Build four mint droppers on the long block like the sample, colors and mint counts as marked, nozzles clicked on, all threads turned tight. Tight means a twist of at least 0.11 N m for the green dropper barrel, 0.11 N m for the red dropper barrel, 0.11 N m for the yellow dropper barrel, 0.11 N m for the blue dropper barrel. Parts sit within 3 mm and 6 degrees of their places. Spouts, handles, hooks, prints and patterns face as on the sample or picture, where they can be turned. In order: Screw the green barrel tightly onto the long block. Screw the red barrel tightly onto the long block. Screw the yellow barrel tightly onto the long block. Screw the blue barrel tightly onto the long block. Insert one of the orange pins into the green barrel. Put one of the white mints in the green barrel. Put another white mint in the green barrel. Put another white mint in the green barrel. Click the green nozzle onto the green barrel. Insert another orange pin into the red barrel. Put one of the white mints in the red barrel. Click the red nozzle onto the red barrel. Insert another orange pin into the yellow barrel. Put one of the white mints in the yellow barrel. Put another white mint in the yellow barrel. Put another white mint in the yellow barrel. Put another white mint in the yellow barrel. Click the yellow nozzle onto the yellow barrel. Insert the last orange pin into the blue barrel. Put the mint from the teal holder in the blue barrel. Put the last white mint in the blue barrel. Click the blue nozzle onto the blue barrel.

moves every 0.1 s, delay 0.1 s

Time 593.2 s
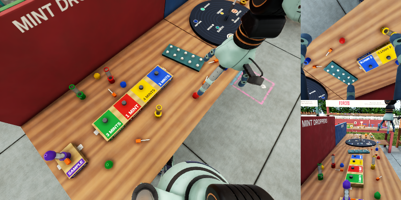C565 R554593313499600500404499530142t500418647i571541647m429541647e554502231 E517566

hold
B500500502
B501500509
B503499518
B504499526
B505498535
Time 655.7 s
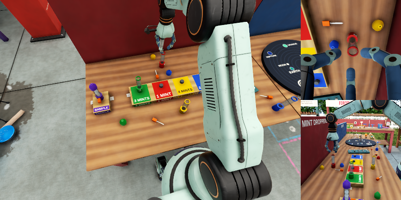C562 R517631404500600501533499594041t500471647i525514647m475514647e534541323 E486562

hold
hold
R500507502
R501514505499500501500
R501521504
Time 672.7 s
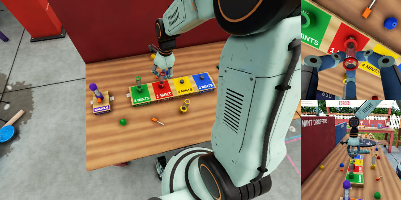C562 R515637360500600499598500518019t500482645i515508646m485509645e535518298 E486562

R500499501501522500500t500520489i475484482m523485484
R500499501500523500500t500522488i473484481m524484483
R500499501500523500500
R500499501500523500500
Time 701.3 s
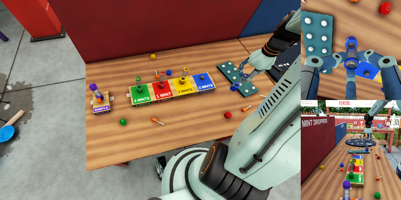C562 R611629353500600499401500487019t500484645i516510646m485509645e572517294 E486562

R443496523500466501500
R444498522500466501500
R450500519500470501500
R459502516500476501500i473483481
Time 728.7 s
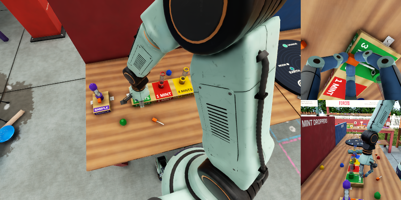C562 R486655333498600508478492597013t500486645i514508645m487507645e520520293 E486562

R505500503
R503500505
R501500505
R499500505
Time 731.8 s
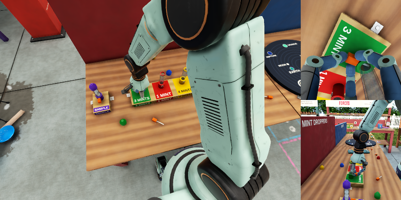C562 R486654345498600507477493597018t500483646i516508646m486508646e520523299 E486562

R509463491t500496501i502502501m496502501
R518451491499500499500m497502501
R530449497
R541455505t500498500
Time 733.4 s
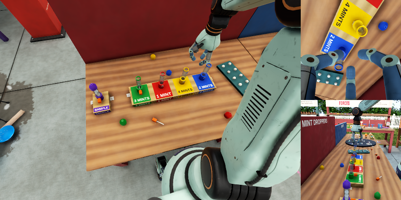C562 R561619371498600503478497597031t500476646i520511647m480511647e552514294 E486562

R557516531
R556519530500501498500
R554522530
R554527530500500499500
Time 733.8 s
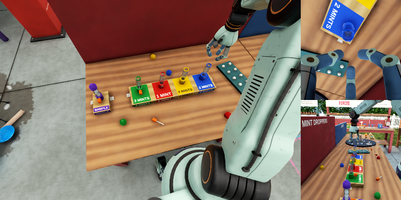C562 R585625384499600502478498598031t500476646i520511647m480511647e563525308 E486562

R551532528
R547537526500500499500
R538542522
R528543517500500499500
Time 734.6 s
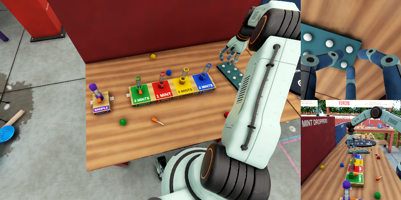C562 R616651401500600500478500598031t500476646i520511647m480511647e582556328 E486562

hold
hold
hold
R503511501
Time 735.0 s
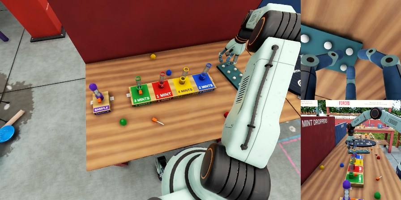C562 R616654401500600500478500598031t500476646i520511647m480511647e582557328 E486562

R506521502499500500500
R505523502
R502517501t500506500i495498500m505497500
R500510500t500501499i498499499m502499499
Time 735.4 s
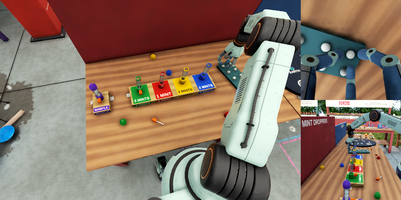C562 R617661401500600499478501598031t500476646i520511647m480511647e584563330 E486562

R499504499t500505498i493497497m507496497
Rt500504500i496498500m504498500
R500500500t500502501i498499501m502499501
Rt500502501i499499501m501499501
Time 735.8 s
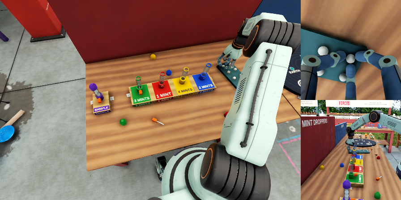C562 R617664401500600500478500598019t500482645i515509645m485508645e584564330 E486562

Rt500504501i497498501m503498501
Rt500501500i499500500m501500500
Rt500504498i495497497m505497497
R500499500t500507496i491494494m509495494
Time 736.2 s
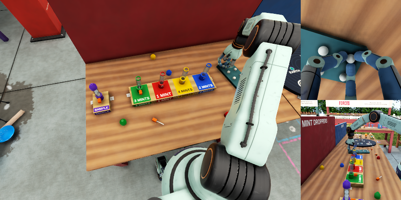C562 R617663401500600500478500598015t500484647i513508647m487507647e584564330 E486562

R499491500t500508496i489493494m511494494
R497480499i490494495m510495495
R488466496
R477455492m509495495
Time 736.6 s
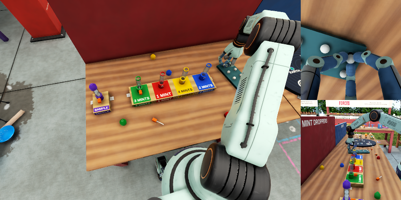C562 R617659401500600500478500598011t500485646i512507645m489506645e583561329 E486562

R465454488
R458460484500500500500
R451465483
R448470482
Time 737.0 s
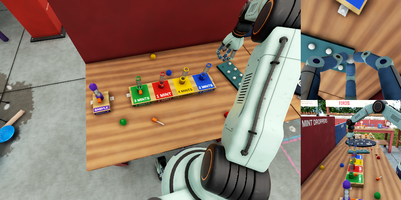C562 R603641396501600500478500598011t500485646i512507645m489506645e574543322 E486562

R447475481
R446477481
R445479480
R443481480
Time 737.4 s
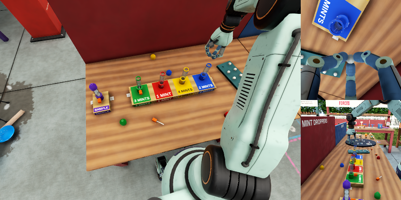C562 R580629388501600501478500598011t500485646i512507645m489506645e561528312 E486562

R443484480
R443486480
R443488480
R442489480
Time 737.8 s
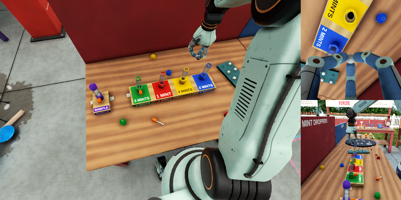C562 R555621379501600500478500598011t500485646i512507645m489506645e550519302 E486562

R442491480
R441492479
R442495479500500501500
R441497479
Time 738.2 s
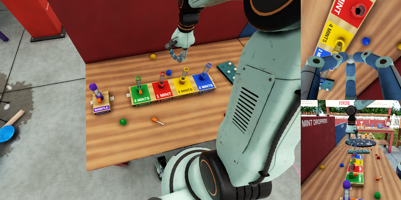C562 R530617370501600500478500598011t500485646i512507645m489506645e542514294 E486562

R441500480
R442503480
R443508480
R446515481
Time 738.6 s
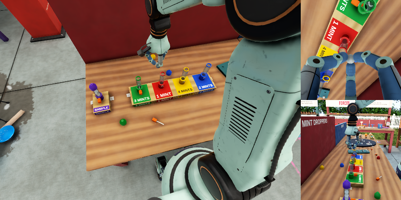C562 R504617360501600500478500598011t500485646i512507645m489506645e534513290 E486562

R457524485t500508496i491494495m508495496
R471529490
R486524495
R496517499t500506497i493495496m506496497
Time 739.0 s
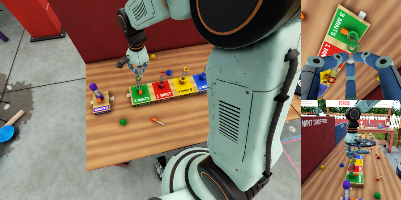C562 R485626353501600500478500598011t500485646i512507645m488506645e526517293 E486562

R500509500t500502499i498498499m502499499
Rt500499500i501501500m499501500
Rt500497500i503502500m497502500
Rt500495500i504502500m496502500
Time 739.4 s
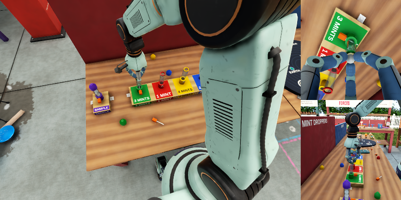C562 R484631353500600500478500598014t500484646i513507646m487507646e524519294 E486562

Rt500493500i506504500m494504500
Ri505503501m495503501
Rt500497501
R500501500m498501501
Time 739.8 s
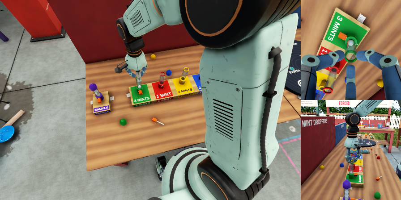C562 R484631353500600500478500598027t500477646i518511646m482510646e524518294 E486562

hold
R501499500m499501500
R502491501
R507483502
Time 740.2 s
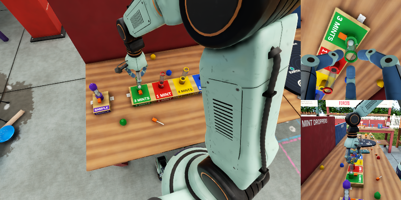C562 R484631353500600500478500598029t500476647i519511646m480511647e525518294 E486562

R525480507
R544481512
R556485515i501500500
R561490515
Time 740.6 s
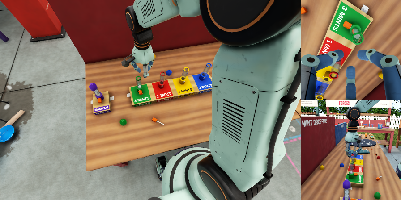C562 R494623356499600500478500598030t500476647i519511646m480512646e531515291 E486562

R561494515
R562497516
R563499517
R562501517
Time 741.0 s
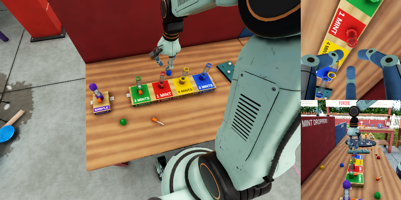C562 R521620363499600500478500598030t500476647i520511647m480512646e540513290 E486562

R561503516
R562504516
R563506516
R562507516
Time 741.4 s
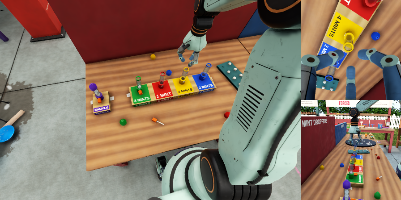C562 R549621370499600500478500598030t500476647i520511647m480512646e548515295 E486562

R562509517
R561511517
R561514516
R561516516
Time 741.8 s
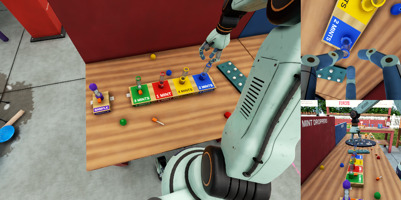C562 R576624377499600500478500597030t500476647i520511647m480512646e558520303 E486562

R559519516
R558523516
R557528516
R553533515
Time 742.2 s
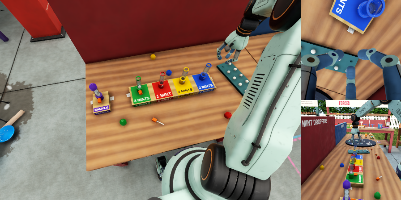C562 R602632384499600500478500598030t500476647i520511647m480512646e571531313 E486562

R542538512
R531540509
R517531505
R507520503
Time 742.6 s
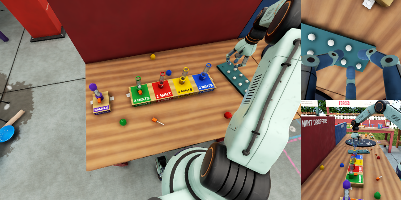C562 R621647389499600500478500598030t500477647i520511647m480512646e583546321 E486562

R501512501
R500508501
R500505500
hold
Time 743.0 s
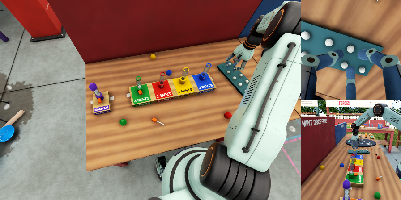C562 R623654390500600500478500598030t500477647i520511647m480512646e585550323 E486562

hold
hold
R499511500
R499521500
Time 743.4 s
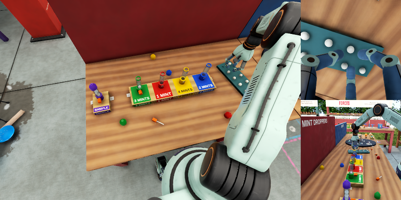C562 R623655390500600501478500598030t500477647i520511647m480512646e585550323 E486562

R500522500
R500517500t500505500i496498500m505497500
R500510500m509495500
Rt500506500i496498500m504498500
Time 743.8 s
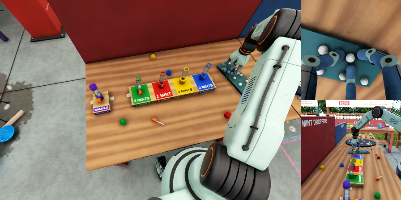C562 R623663390500600500478500598026t500479647i519510647m482510647e586555325 E486562

Rt500506500i496498500m505497500
Rt500505500i496498500
Rt500501500i498499500m501500500
Rt500503498i496498498m504497497
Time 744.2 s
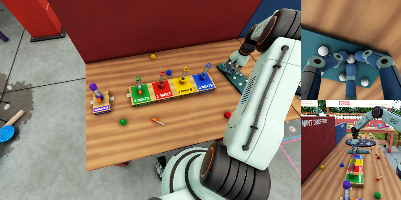C562 R623663390500600500478500598015t500485647i514508647m487508647e586555325 E486562

Rt500507496i493496496m508495495
Ri493496496
R500499500
R499490499
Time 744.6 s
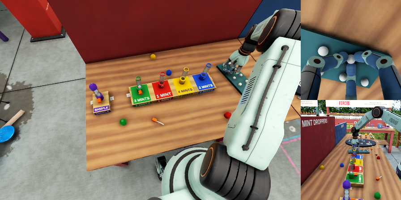C562 R623664390500600500478500598012t500486646i513507646m488507646e586555325 E486562

R498479499
R491463498
R483452496
R470449492
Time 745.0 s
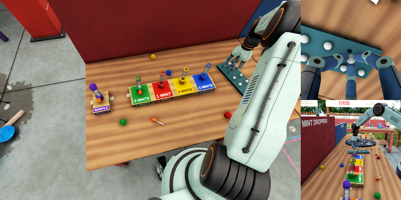C562 R620652389500600501478499598012t500486646i513507646m488507646e584549323 E486562

R460455489499500500500t500507497i492496496m508494495
R452462488t500508496i491495495m510493494
R448469487
R444475486i491495495
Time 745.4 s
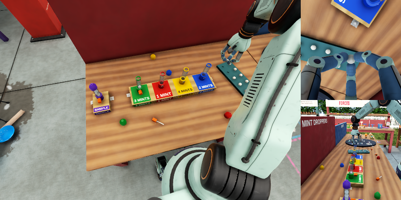C562 R602633384501600500478500598012t500486646i512507645m489507646e573533314 E486562

R443481485
R441484485
R440487484
R440490484
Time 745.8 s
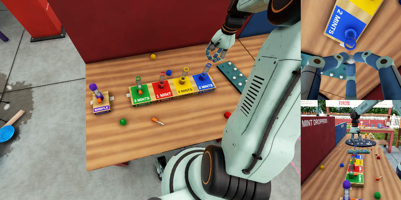C562 R576624377501600500478500598012t500486646i512507645m488507646e559521304 E486562

R439493485
R438495485
R438496485
R439498485
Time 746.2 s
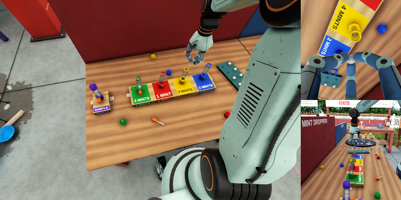C562 R550621370501600500478500598012t500486646i512507645m489507646e549515296 E486562

R438499484
R439501484
R438502485
R438504485
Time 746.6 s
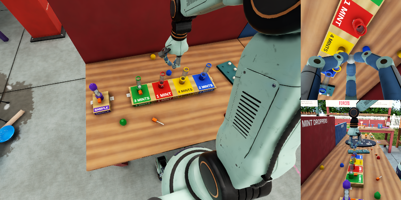C562 R523621363501600500478500598012t500486646i512507645m489507646e541513291 E486562

R439506485
R439508485
R442509486
R452512488
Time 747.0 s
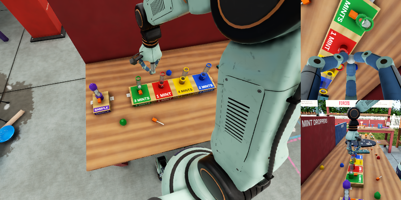C562 R496624356501600500478501598012t500486646i512507645m489507646e532515291 E486562

R465514491
R481514496t500506497i493496496m508493495
R494512499t500505498i494496497m506495497
R500508500t500502499i498499499m502498499
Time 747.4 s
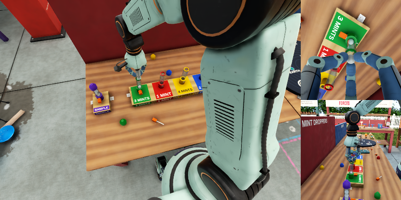C562 R483629353501600499478501598012t500486646i512507645m488507646e525518294 E486562

Rt500499500i501501500m499501500
R500501500t500497500i503502500m498502500
Rt500495500i504502500m496503500
Rt500493500i506504500m493504500
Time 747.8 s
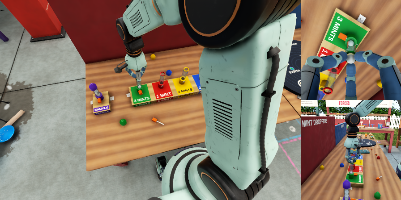C562 R483631353500600499478501598017t500483646i514509645m486508646e524519295 E486562

Ri505503501
hold
R501498500
R503490501
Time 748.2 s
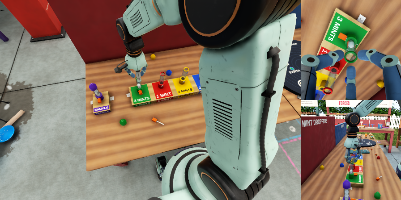C562 R483631353500600499478501598030t500477646i520512646m480512646e524519295 E486562

R510483502
R529480505
R547481508
R558485510
